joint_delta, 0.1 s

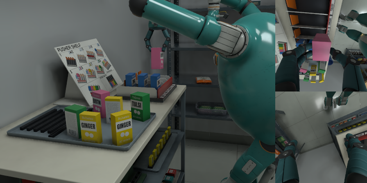R joints 113 83 -52 131 125 -103 -9, 310 -207 247, 1 -1 -100, 0 100 -1, 126, tips 0 -75 146, 12 74 147, -12 74 147. L joints 126 63 -79 106 -64 102 -88, 419 151 230, -6 14 -99, -93 -36 0, 40, tips 0 29 145, 12 -28 147, -12 -28 147. Torso joints 439. Base. Camera -387 1252 400, 63 -73 -27, -77 -64 -4

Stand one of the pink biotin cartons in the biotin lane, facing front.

R498500499500499501499500 L465497493524471468505485t500489497i500509498m500509498 B500500500
